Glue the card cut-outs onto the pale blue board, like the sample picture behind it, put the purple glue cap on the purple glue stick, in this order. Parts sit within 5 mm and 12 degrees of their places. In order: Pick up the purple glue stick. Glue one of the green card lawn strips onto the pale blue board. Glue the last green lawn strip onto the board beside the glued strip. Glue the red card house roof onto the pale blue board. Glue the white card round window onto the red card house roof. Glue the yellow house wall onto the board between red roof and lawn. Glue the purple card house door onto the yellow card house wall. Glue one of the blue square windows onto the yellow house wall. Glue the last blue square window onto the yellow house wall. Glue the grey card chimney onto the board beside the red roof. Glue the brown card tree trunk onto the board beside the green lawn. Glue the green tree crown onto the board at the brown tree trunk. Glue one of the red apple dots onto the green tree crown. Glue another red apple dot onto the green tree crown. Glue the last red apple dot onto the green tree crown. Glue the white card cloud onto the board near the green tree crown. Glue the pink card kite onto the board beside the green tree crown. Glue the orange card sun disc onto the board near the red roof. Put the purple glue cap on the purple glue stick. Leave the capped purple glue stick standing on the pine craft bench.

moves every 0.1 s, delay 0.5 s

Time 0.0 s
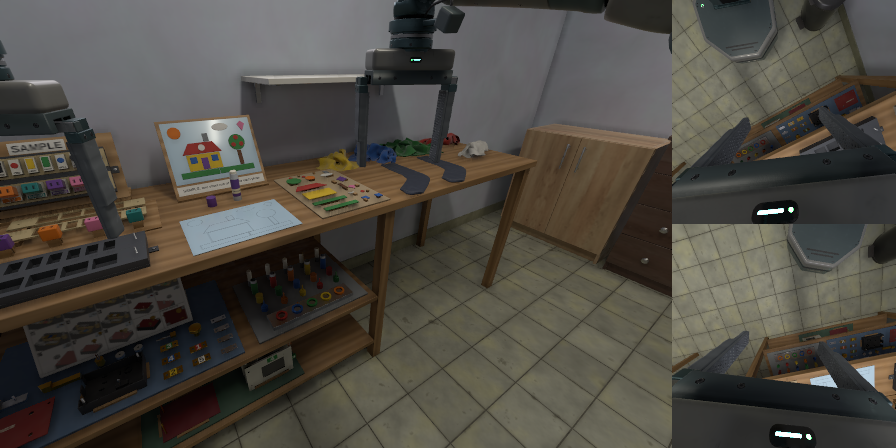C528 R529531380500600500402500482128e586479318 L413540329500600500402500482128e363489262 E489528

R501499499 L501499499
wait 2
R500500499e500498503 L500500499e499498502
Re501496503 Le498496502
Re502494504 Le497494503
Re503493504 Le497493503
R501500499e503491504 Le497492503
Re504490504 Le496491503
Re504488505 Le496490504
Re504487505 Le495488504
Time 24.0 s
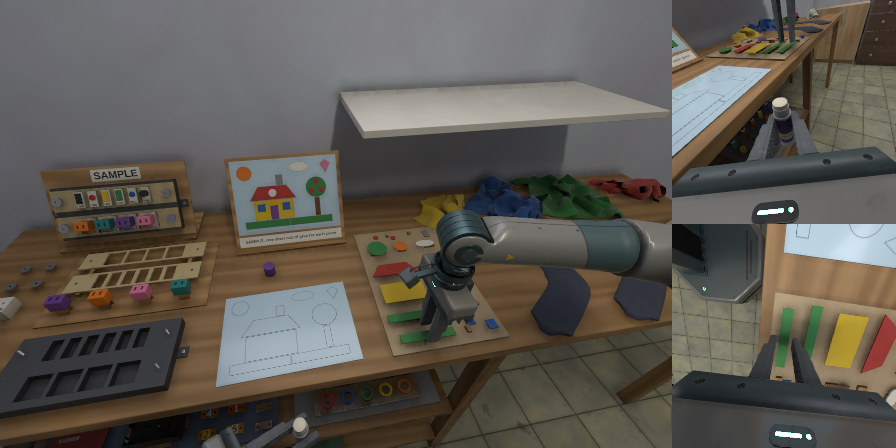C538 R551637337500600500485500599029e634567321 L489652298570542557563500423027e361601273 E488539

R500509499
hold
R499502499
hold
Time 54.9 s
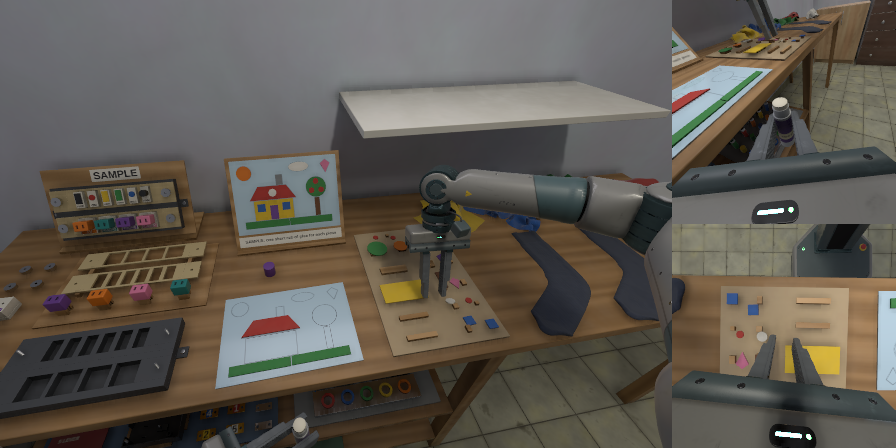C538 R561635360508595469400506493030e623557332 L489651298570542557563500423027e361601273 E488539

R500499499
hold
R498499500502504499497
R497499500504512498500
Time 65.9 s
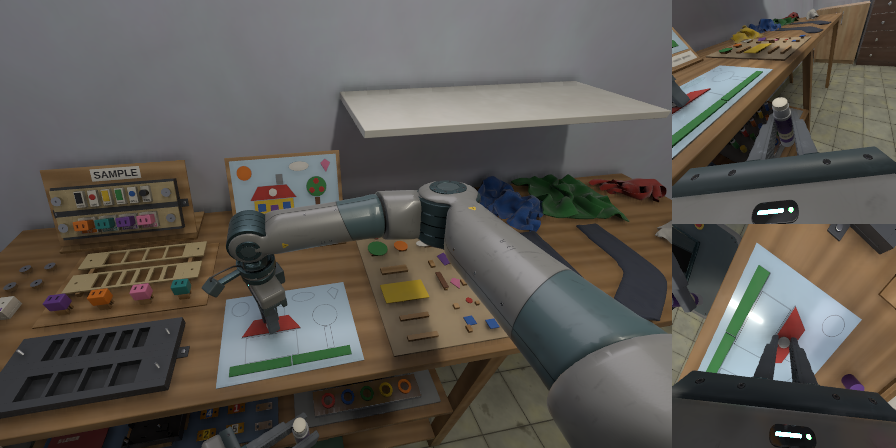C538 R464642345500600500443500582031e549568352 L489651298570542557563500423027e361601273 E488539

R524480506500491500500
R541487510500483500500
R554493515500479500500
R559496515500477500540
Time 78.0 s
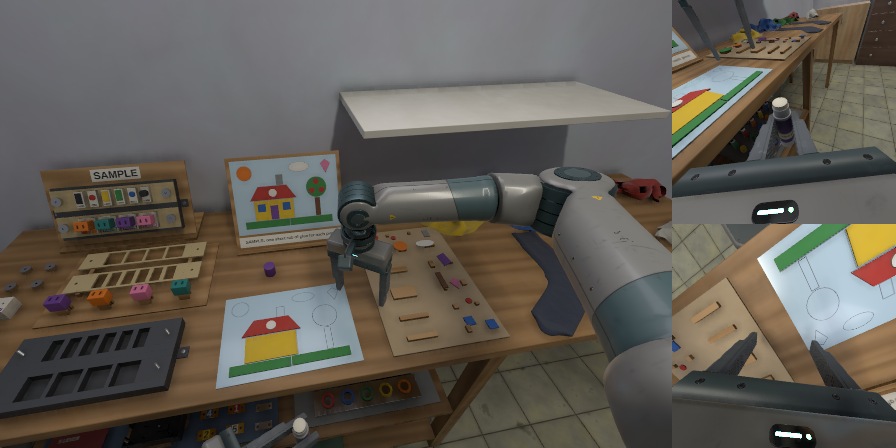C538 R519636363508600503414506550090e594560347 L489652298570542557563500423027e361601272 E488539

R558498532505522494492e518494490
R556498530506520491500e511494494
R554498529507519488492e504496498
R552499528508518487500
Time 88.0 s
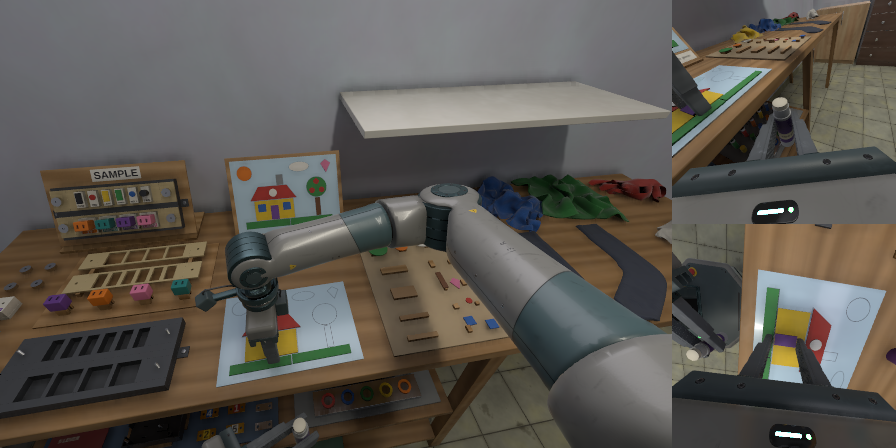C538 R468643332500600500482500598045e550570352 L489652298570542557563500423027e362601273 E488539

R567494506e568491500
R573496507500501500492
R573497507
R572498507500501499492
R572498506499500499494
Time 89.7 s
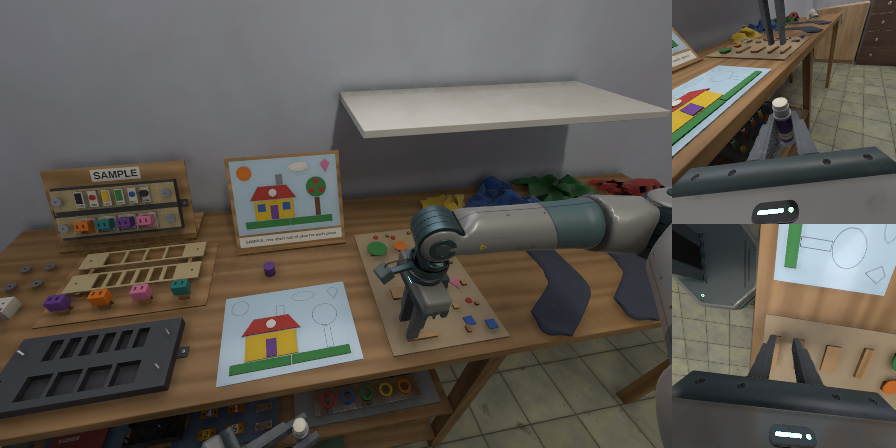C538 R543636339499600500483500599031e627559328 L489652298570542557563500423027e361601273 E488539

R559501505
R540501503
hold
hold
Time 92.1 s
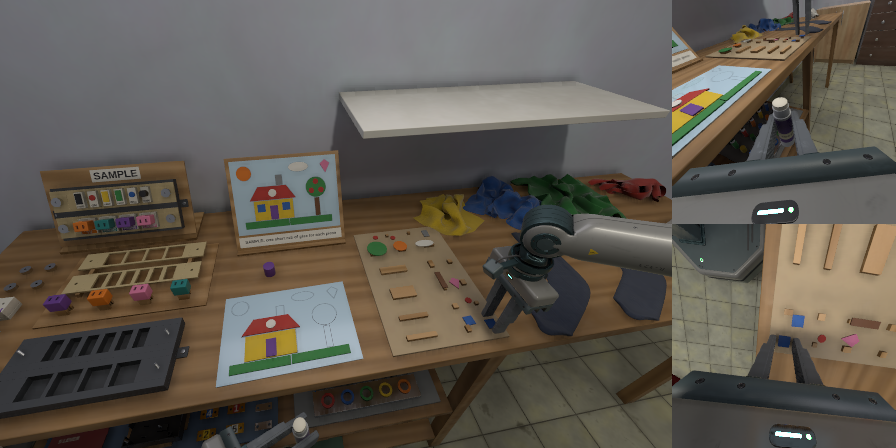C538 R589640344500600500484500599031e654554293 L489652298570542557563500423027e361601273 E488539

R500499499500500500492
R499499499501500500492
hold
hold
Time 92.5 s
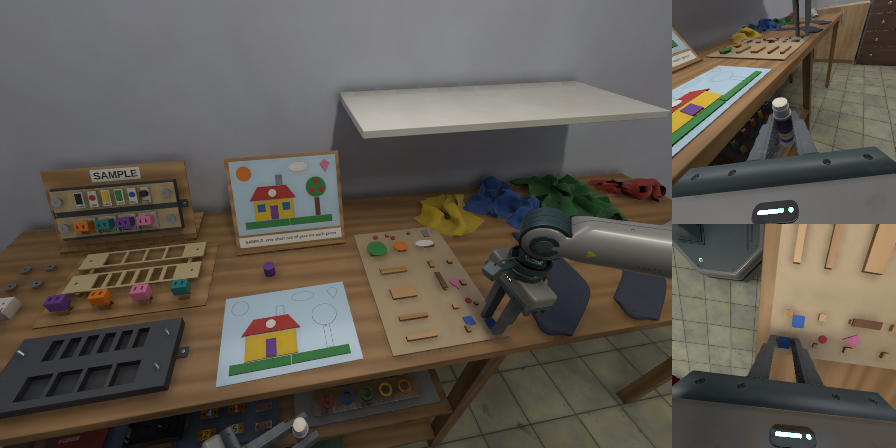C538 R589641344500600500484500599031e654554293 L489652298570542557563500423027e361601273 E488539

R499497499500500500492
R499489499
R495480497
R479480489
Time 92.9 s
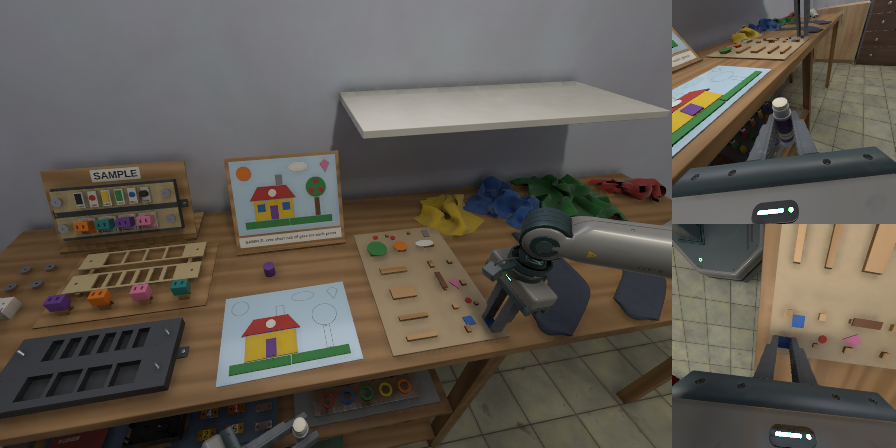C538 R589641344500600500484500599021e654554293 L489652298570542557563500423027e361601273 E488539

R460485480e489497523
R446493472e480503535
R441497470e474506542
R439499469e469510546
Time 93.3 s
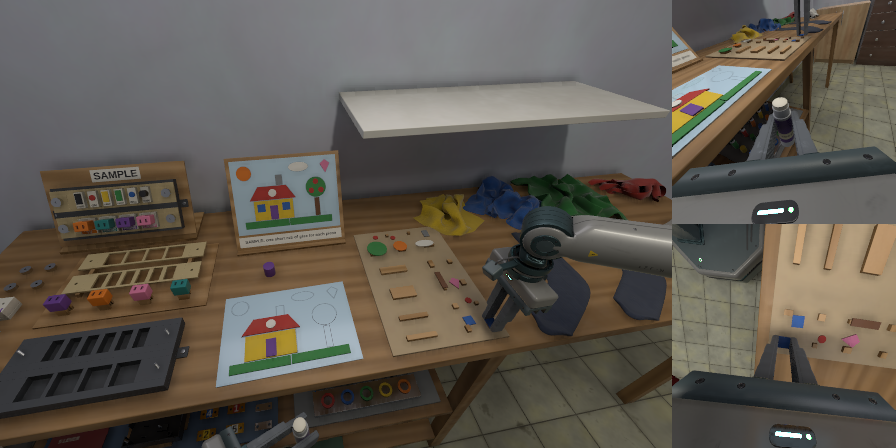C538 R589639344500600500484500599021e654554293 L489652298570542557563500423027e361601273 E488539

R439499469e465510549
R438499470e457511553
R437499473501499501500e449512555
R436500478e441513556
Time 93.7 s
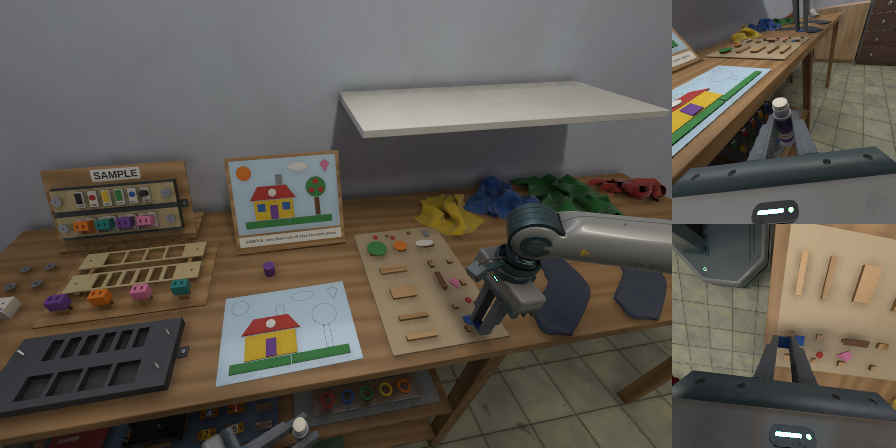C538 R576634338500600500484500599021e652553299 L489651298570542557563500423027e361601273 E488539

R435500482e433513555
R435500482501500501500
R435500480
R437500475502500501500
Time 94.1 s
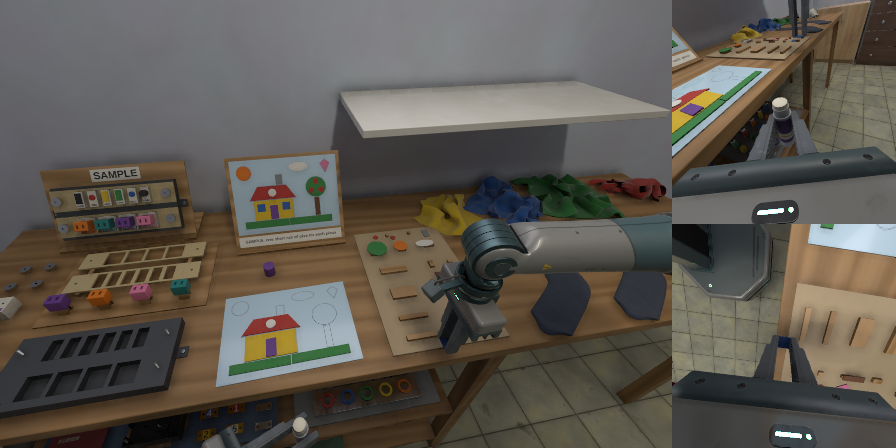C538 R555634328500600500484500599021e640556315 L489651298570542557563500423027e361601273 E488539

R439500471
R441500466e415514529
R444500462501499501500
R447500458
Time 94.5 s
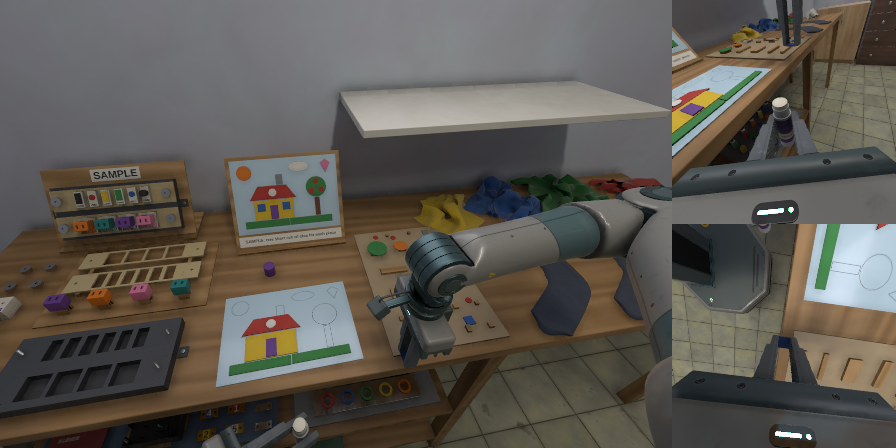C538 R533635322500600502483498599021e619561334 L489651298570542557563500423027e361600273 E488539

R449500456501499501500
R448500459502500501500
R449500465
R460505475
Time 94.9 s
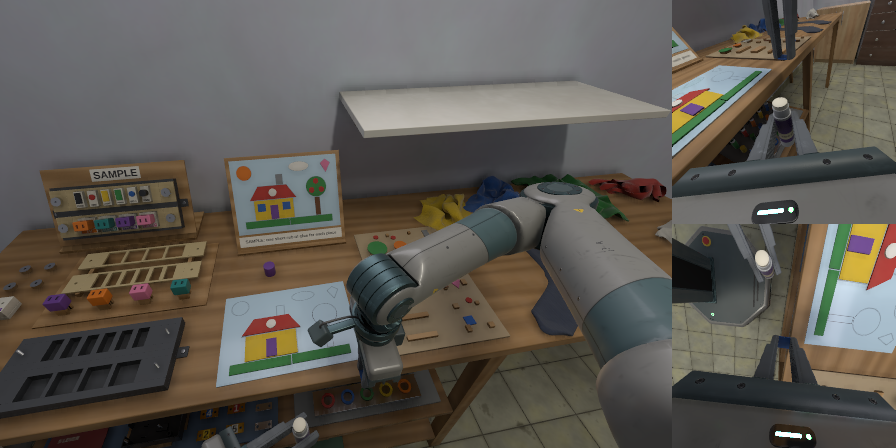C538 R512635312500600503483497599021e592567347 L489651298570542557563500423027e361601273 E488539

R475509486
R490509493
hold
hold
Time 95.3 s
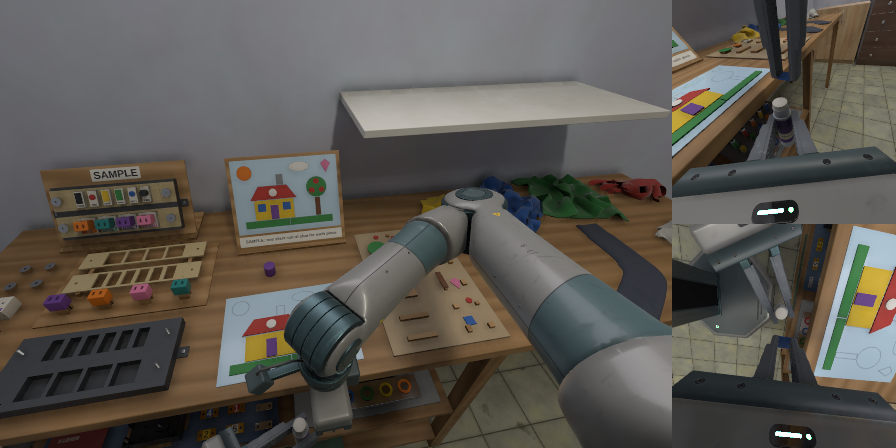C538 R495635299499600505482495598021e561572352 L489651298570542557563500423027e361601273 E488539

hold
R500500503498499500500
R499499506497500499500e510494503
R499499509496500499500
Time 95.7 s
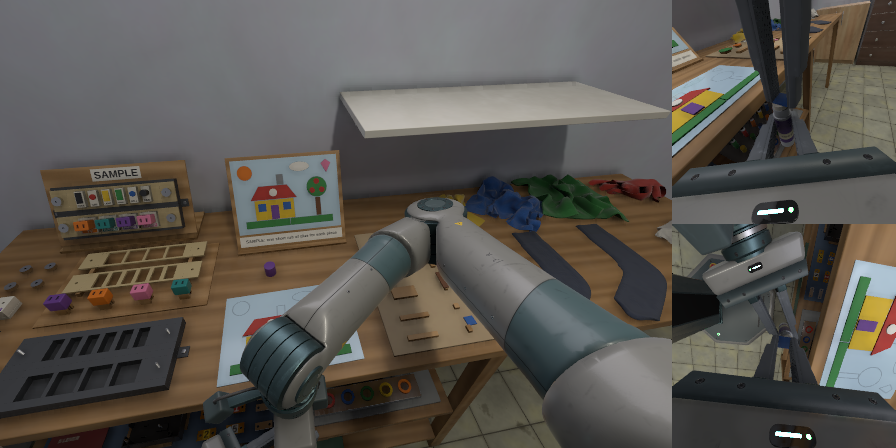C538 R486638294499600506483494598021e546576350 L489652298570542557563500423027e362601273 E488539

R499498511496500499500
R499494512
R498490517
R494490529
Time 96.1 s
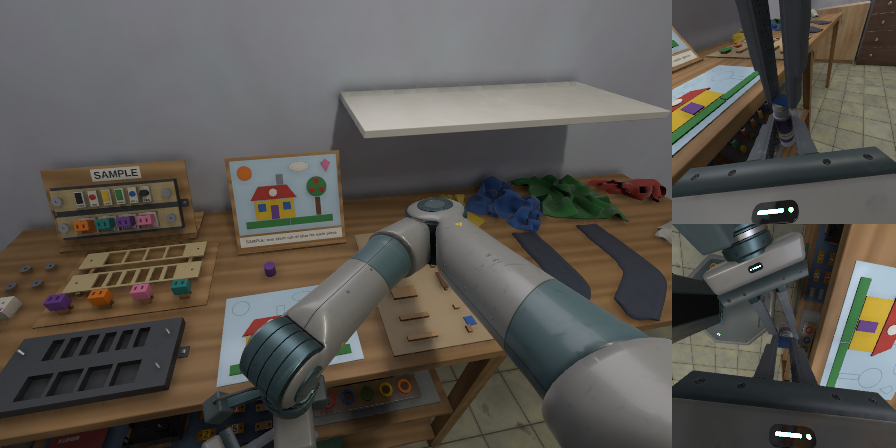C538 R486638294499600505482495598021e546576350 L489652298570542558564500423027e361601273 E488539

R489494542
R486499552
R485503556
R485506557
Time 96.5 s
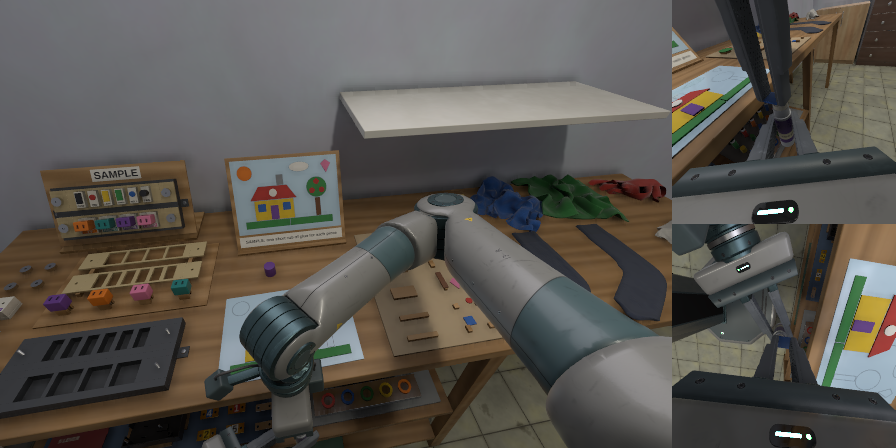C538 R485637298500600500482500598021e549574351 L489651298570542557563500423027e361601273 E488539

R485509557
R486511552
R489511546
R493507530
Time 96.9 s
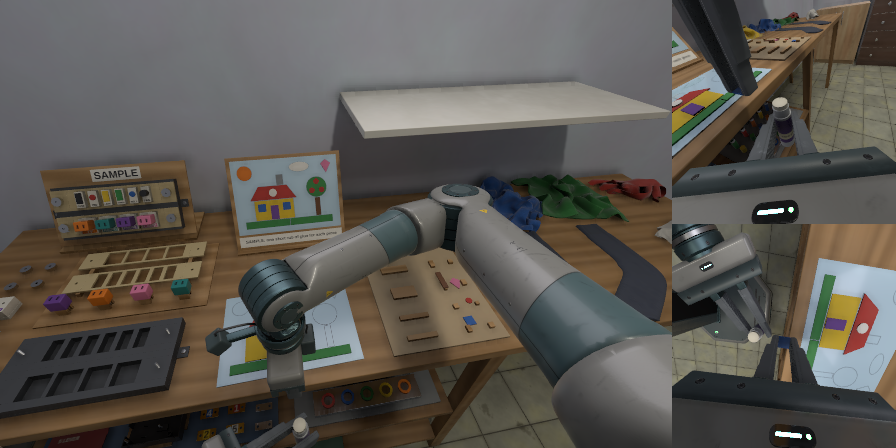C538 R481635312500600500482500598021e554570352 L489652298570542557563500423027e361601273 E488539

R497503515
hold
hold
hold
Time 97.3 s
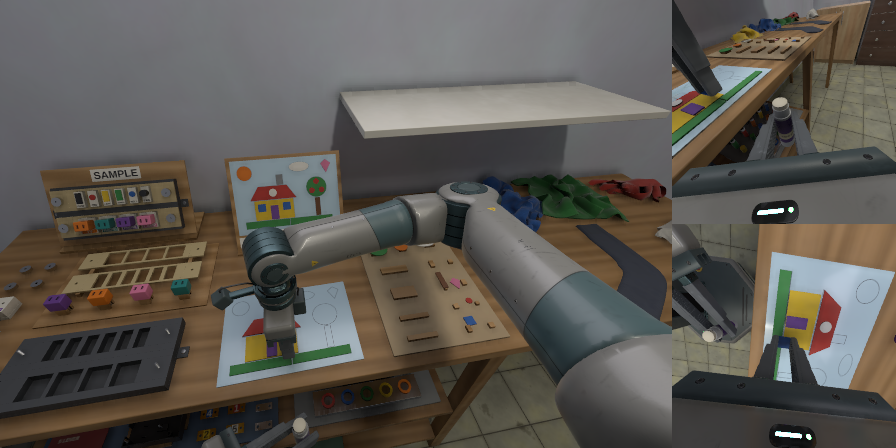C538 R476639331500600500482500598021e558569352 L489652298570542557563500423027e361601273 E488539

hold
hold
R502500499
hold
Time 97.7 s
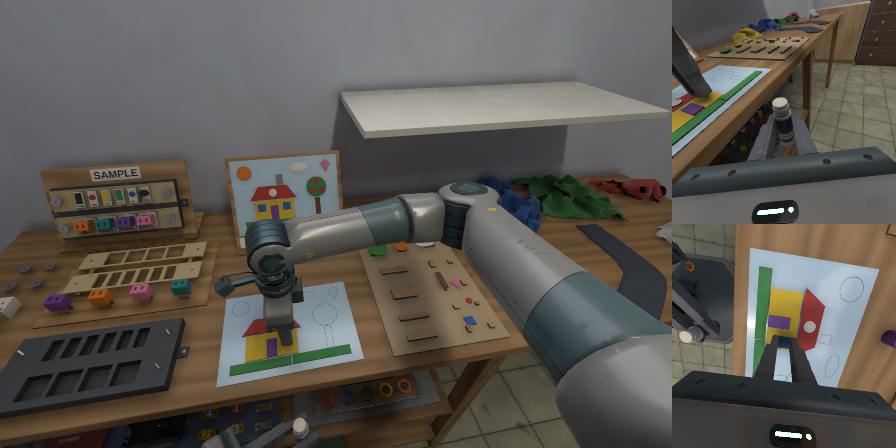C538 R474640337500600500482500598021e558569352 L489652298570542557563500423027e361601272 E488539

hold
R502502501499499500500
R501504502
R501506502
R501505500
R501503499
hold
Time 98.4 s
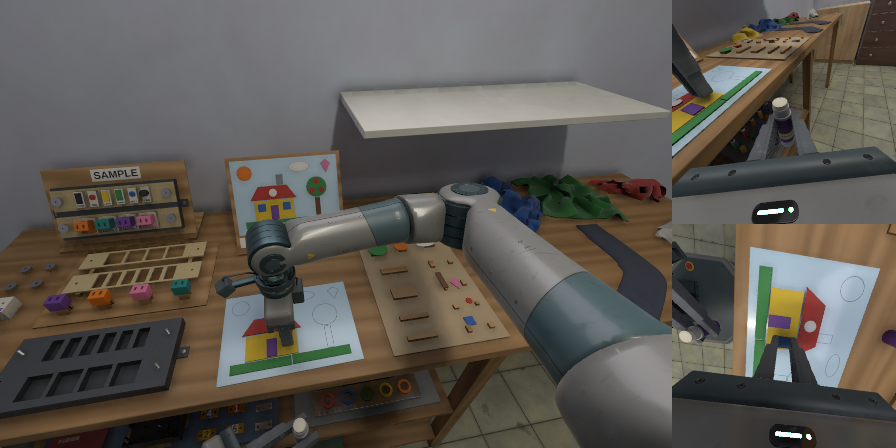C538 R475640337500600500482500598021e558570352 L489652298570542557563500423027e361601273 E488539

hold
R501500499500500500510
R501500499500500500506
hold
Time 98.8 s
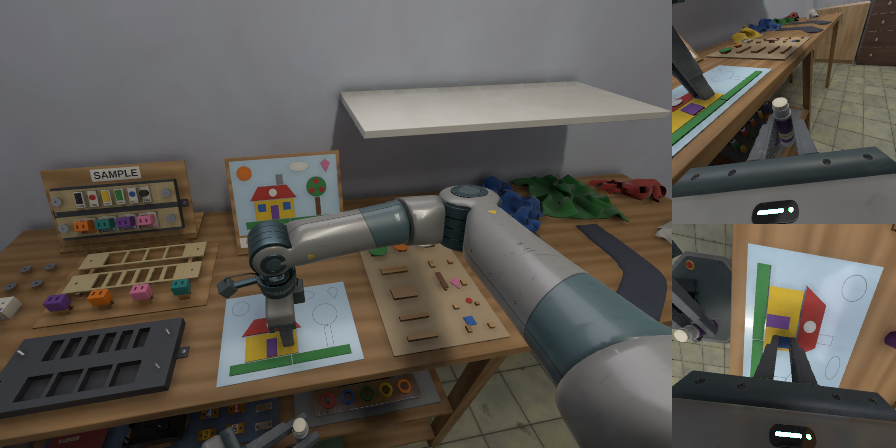C538 R475642337500600499481501598021e558571352 L489652298570542557563500423027e361601272 E488539

hold
R501498499
R503489500
R509481500
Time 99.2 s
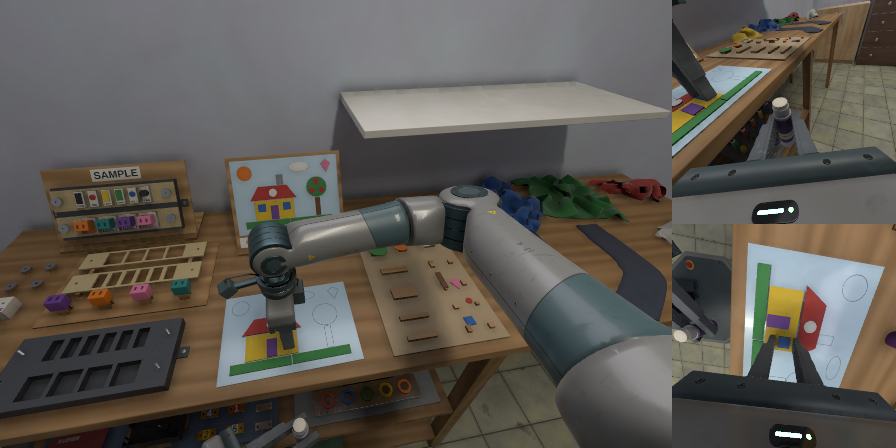C538 R475643337500600500481500598031e558571352 L489652298570542557563500423027e361601273 E488539

R528480503
R549487504
R565493506e564492495
R570497506500499500504e571492491
R571497506e572492486
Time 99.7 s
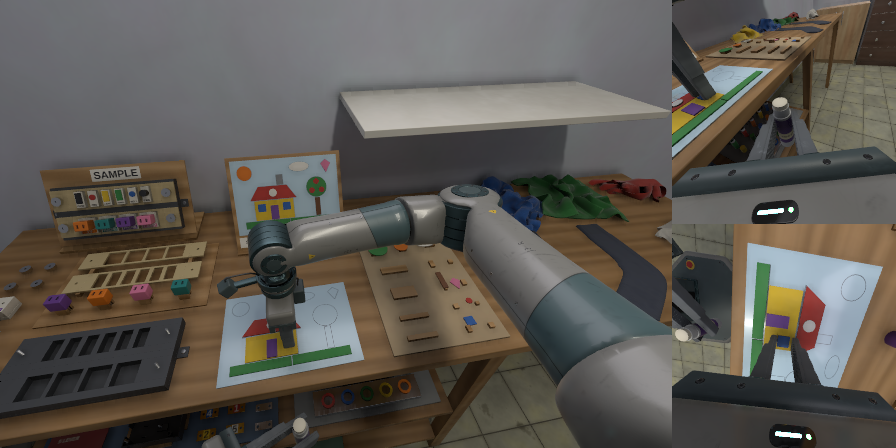C538 R475641337500600500481500598027e558570352 L489652298570542557563500423027e361601272 E488539

R570498506e571492482
R570497506
R570498506
R570497507
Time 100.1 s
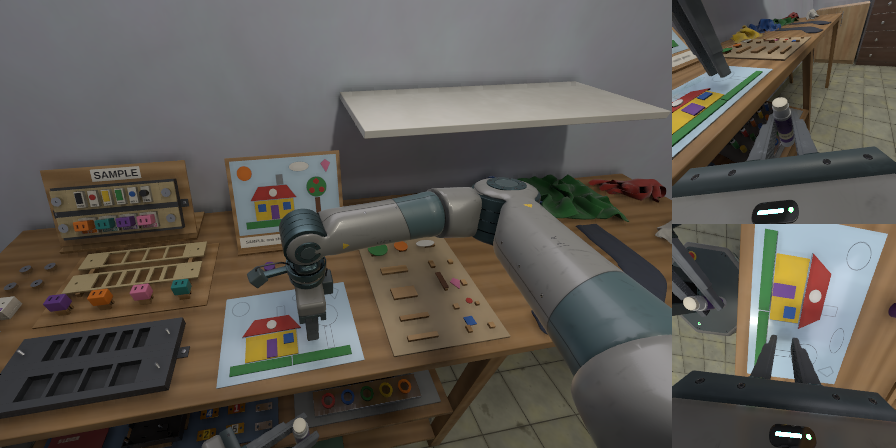C538 R491637339500600500481500598027e572567352 L489652298570542557563500423027e361601272 E488539

R570498507
R570498506
R570498506e561488457
R570499506e558486454
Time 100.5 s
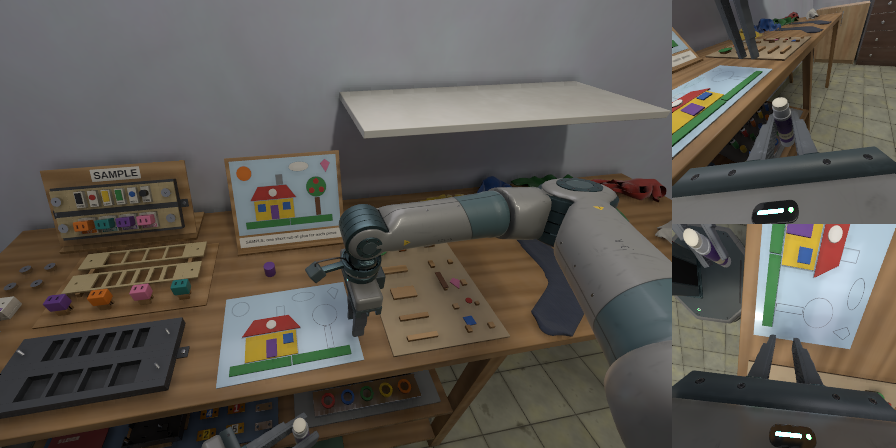C538 R515636341499600500480500598031e597564346 L489651298570542557563500423027e361600273 E488539

R570499506500499500500
R570500506
R569501506
R564501506
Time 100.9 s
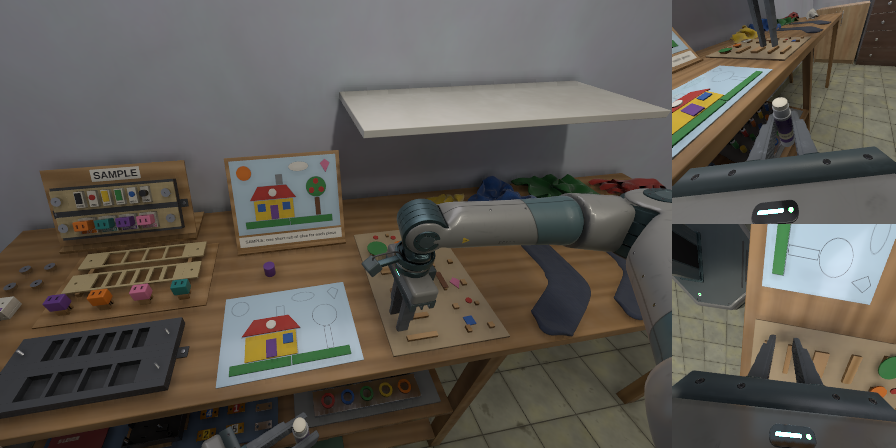C538 R538636344499600500480500598031e620561334 L489651298570542557563500423027e361600273 E488539

R557501505
R538501503
R519500501
hold
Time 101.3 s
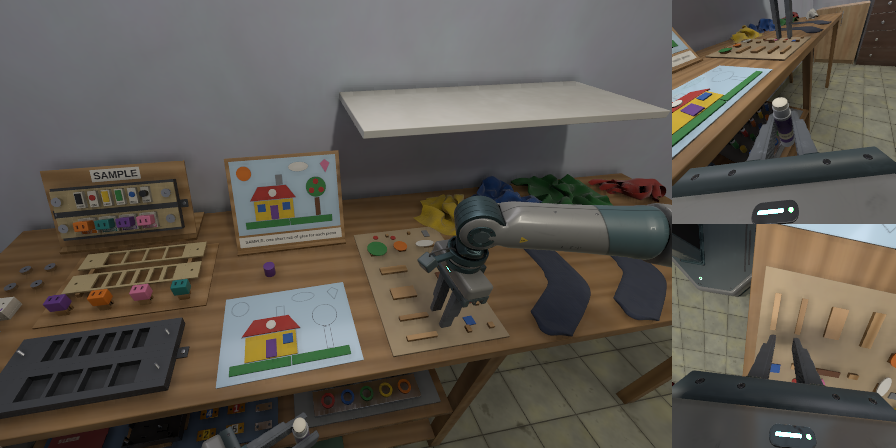C538 R562636346499600500480500598031e639557317 L489652298570542557563500423027e361601273 E488539

hold
hold
hold
hold
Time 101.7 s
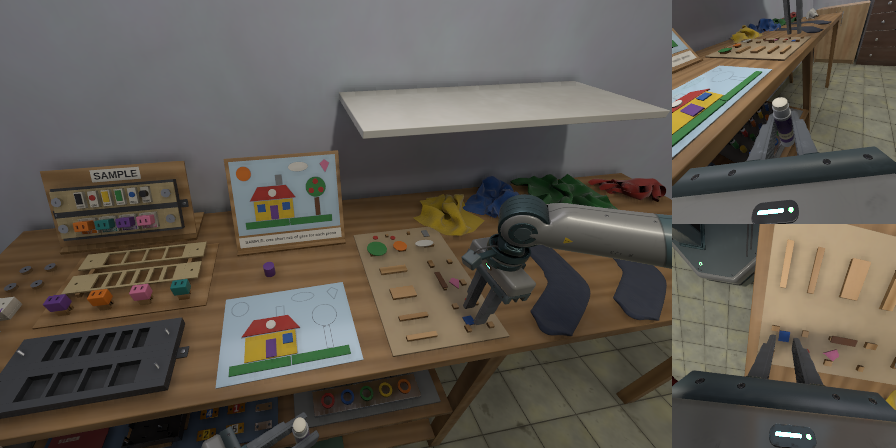C538 R580637348499600500480500598031e650555302 L488652298570542557563500423027e361601273 E488539

hold
R498499499
hold
hold
hold
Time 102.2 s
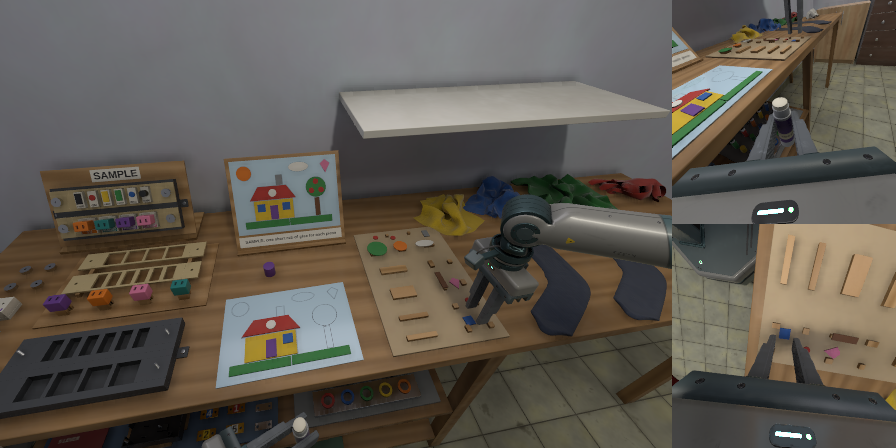C538 R580637348499600500480500598031e650555301 L489652298570542557563500423027e361601273 E488539

R499508499
R498517499
R498518498500499499500
R499513498
hold
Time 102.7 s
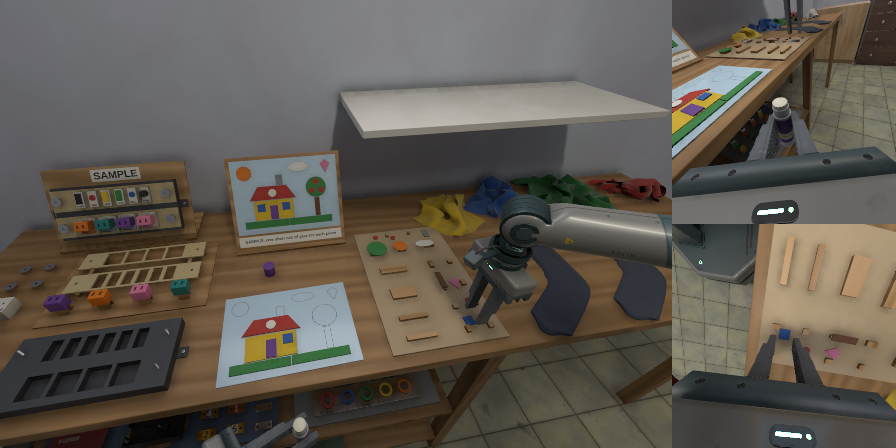C538 R580637348499600500480500598031e650555301 L489652298570542557563500423027e361601273 E488539

hold
hold
R499499499500500500492
hold
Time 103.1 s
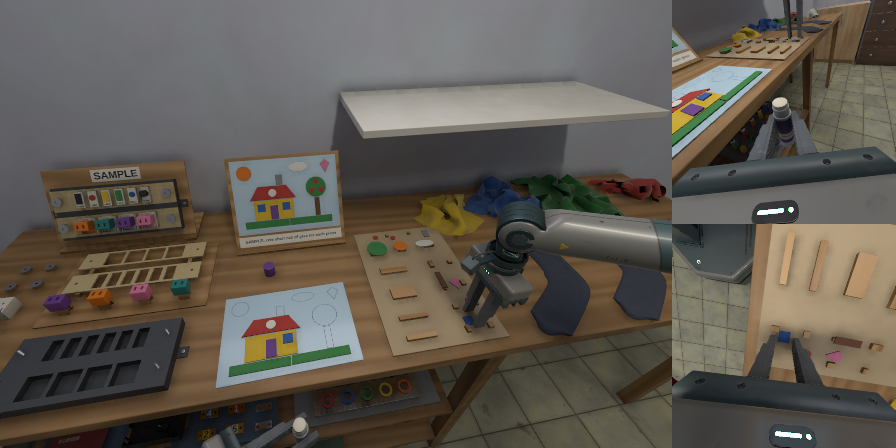C538 R580641348500600500479500598031e649557302 L489652298570542557563500423027e361601273 E488539

R499499499500500500492
R500499499
R500497499
R499489499
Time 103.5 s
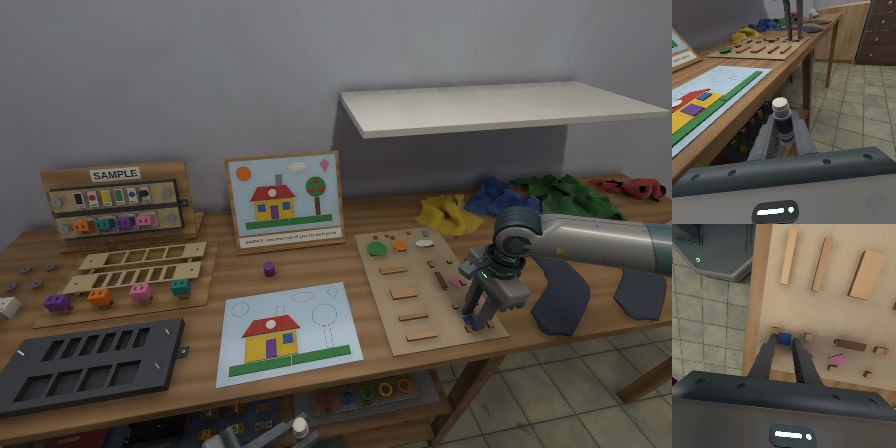C538 R580643348500600500479500598031e649557303 L489652298570542557563500423027e361601273 E488539

R495480496500500500492
R478479487
R461484476e486498522
R446491468500501500500
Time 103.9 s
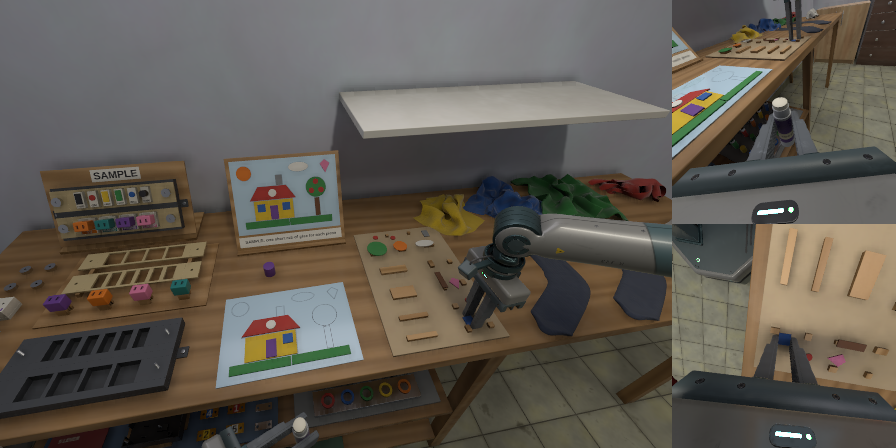C538 R579643348500600500479500598021e649557303 L489652298570542557563500423027e361601273 E488539

R441494465
R440496464
R440497464
R440498463501500501500e451512547
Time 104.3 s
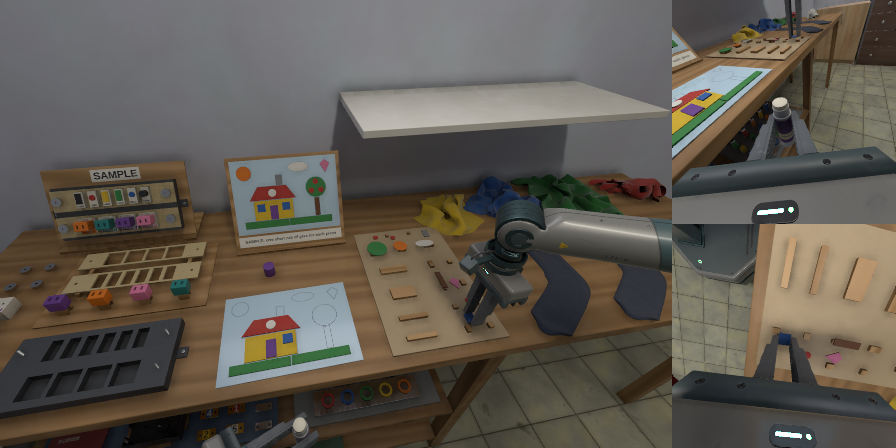C538 R578638346500600500479500598021e649556303 L489652298570542557563500423027e361601273 E488539

R440499464
R438499468501500501500
R437499471501500501500
R436499472
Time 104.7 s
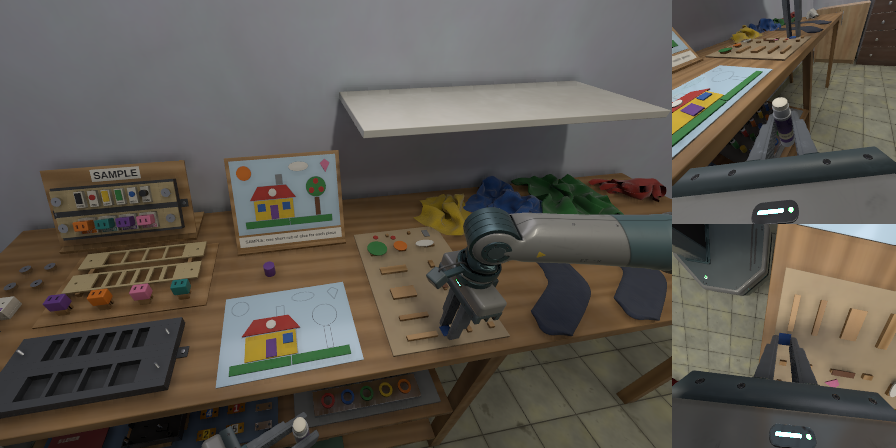C538 R559635336500600500480500598021e640558315 L489651298570542557563500423027e361600273 E488539

R437499471502500501500e418514539
R438499467
R441499464502501501500
R444499459
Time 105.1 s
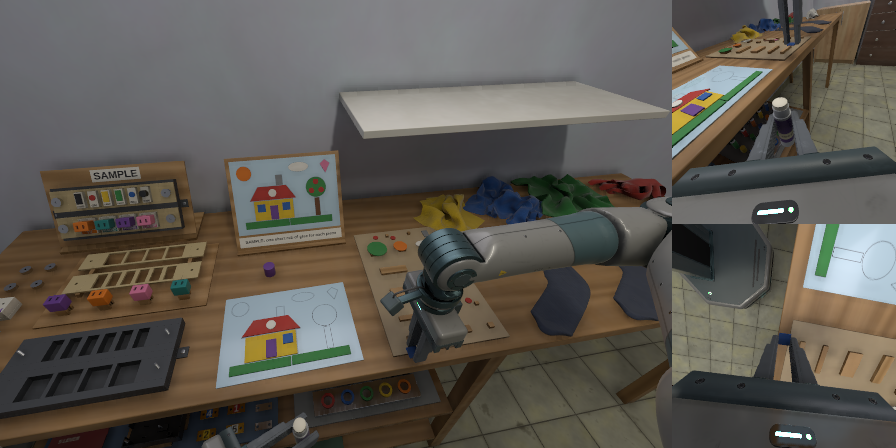C538 R538635324500600501480499598021e622563332 L489652298570542557563500423027e361601273 E488539

R446500457501501501500
R447500458501500501500
R449501462502500501500
R460505472e438510496
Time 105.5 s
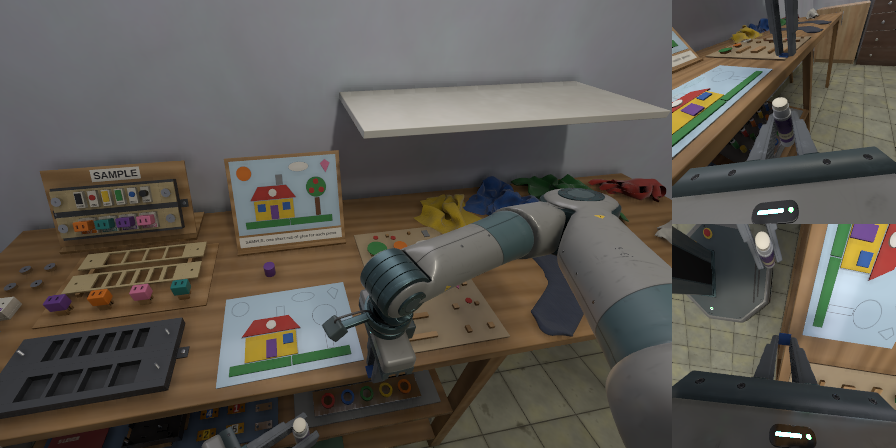C538 R517635315500600503480497598021e595568346 L489652298570542557563500423027e361601273 E488539

R475509482
R489508492
hold
R500501499
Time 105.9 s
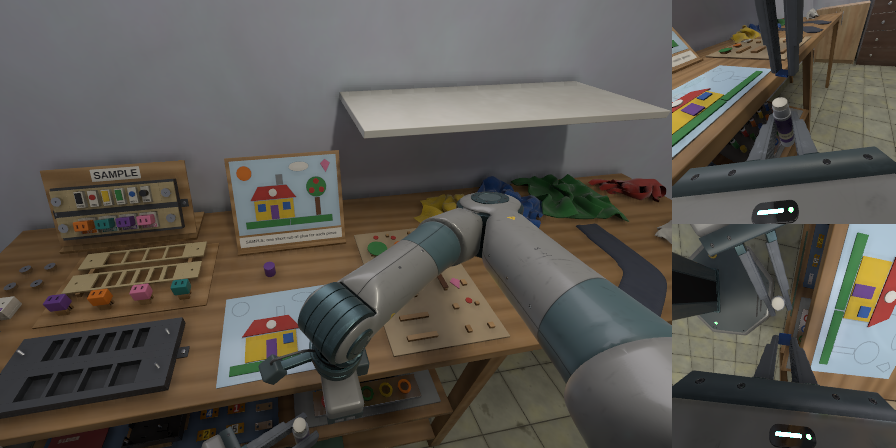C538 R498635301499600505481495598021e564574351 L489651298570542557563500423027e361601273 E488539

hold
hold
R500500502498500500500
R500499506497500500500
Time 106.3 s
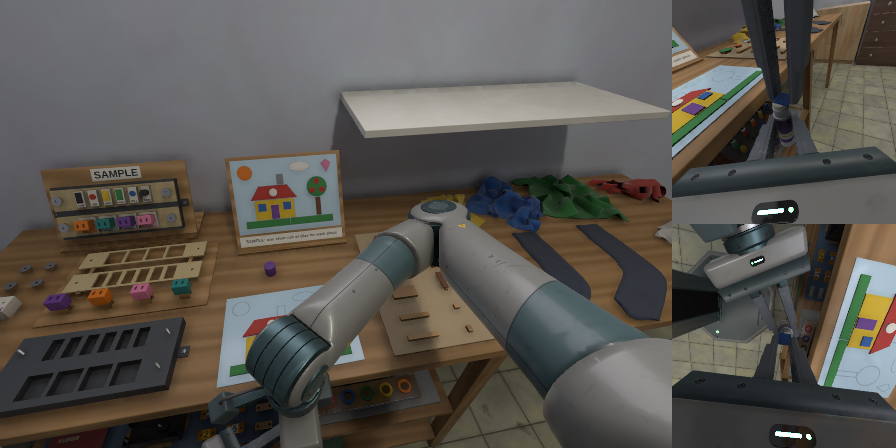C538 R487637294499600506481494598021e547577350 L489651298570542557563500423027e362601273 E488539

R499499509495500500500
R499498511496500499500
R496494513497500499500
R491490517
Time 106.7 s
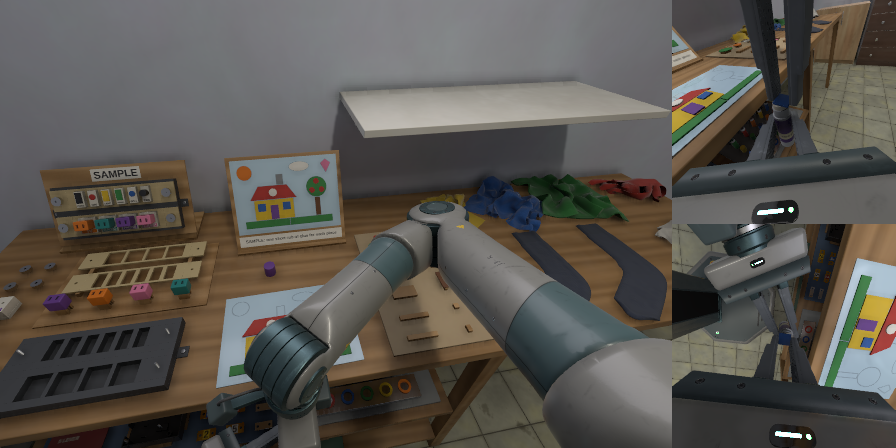C538 R487638294499600506481494598021e547577350 L489652298570542558563500423027e361601272 E488539

R481490529
R471494540
R464499549
R461503552500501501500
